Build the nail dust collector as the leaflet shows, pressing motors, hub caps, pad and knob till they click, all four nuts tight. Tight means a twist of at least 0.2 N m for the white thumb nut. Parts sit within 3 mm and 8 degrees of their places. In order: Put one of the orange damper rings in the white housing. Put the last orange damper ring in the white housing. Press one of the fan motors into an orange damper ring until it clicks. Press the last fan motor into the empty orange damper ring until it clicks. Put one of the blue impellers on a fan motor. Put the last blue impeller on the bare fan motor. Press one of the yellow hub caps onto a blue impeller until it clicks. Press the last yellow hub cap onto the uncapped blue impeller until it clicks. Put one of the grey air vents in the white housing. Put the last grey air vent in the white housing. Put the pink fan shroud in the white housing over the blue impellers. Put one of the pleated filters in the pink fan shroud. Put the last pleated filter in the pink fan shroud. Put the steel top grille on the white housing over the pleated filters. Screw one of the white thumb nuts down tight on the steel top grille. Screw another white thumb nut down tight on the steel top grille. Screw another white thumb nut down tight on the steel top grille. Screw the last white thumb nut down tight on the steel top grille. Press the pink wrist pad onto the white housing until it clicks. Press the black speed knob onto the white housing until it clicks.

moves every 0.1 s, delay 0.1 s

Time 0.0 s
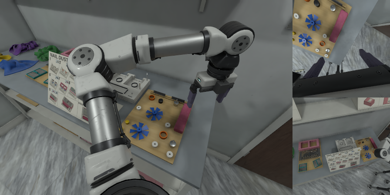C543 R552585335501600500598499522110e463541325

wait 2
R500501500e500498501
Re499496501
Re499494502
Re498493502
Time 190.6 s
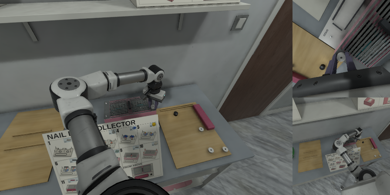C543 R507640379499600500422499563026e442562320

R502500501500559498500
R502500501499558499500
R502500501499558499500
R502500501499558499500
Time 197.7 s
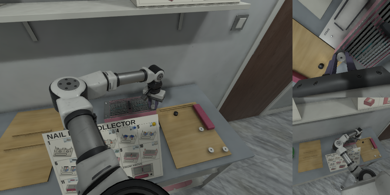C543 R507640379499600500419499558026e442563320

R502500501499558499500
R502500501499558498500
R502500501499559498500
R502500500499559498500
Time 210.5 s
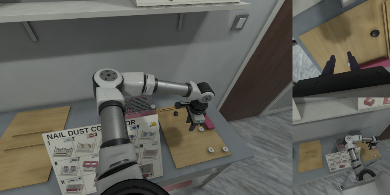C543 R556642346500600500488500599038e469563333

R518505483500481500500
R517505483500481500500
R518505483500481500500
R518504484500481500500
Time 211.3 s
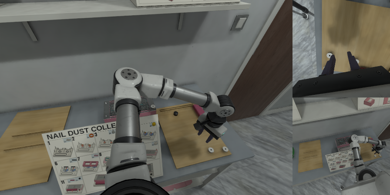C543 R571646332500600500438500578038e484564337

R517504484500481500500
R517505484500482500500
R515505486500483500500
R512504489500487500500
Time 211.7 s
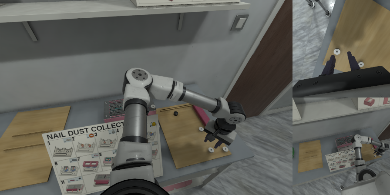C543 R578648326500600500420500559038e492565337

R508503492500491500500
hold
R501500499
R500500500500500499500
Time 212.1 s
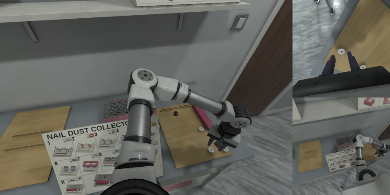C543 R580649324500600500415500553038e494566337

hold
R500500500
hold
hold
R501508501
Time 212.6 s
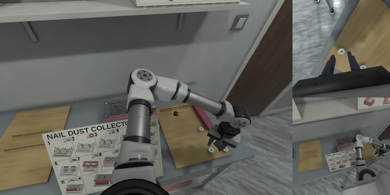C543 R580648324500600500415500553038e494566337

R501517502
R501522502
R501523502
R501520502
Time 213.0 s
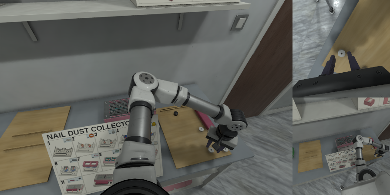C543 R581656324500600500415500553038e495570338

R500517501
R500510500
hold
hold
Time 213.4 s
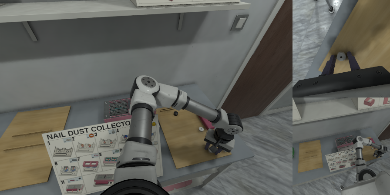C543 R581661325500600500415500553038e496573338

R500499500500500500477
hold
hold
hold
hold
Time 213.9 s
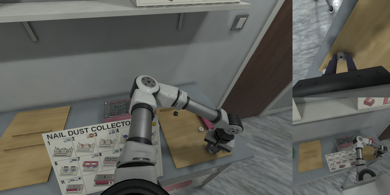C543 R581661325500600500415500553026e496573338

hold
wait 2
R500490500
R499479501500499500500
R496467504500496500500
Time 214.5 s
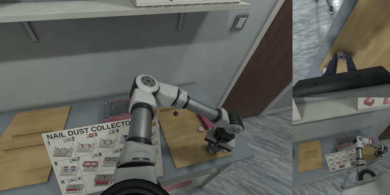C543 R581657325500600500415500552026e495570338

R492462508500493501500
R487471514500487501500
R482485519500483500500
R480493522500481500500
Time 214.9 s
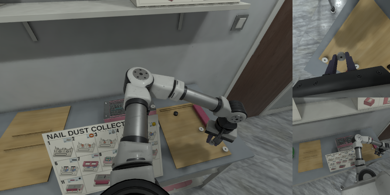C543 R577646329500600500408500540026e491564337

R479495523500480500500
R480496522500480500500
R480496522500481500500
R480496522500481501500
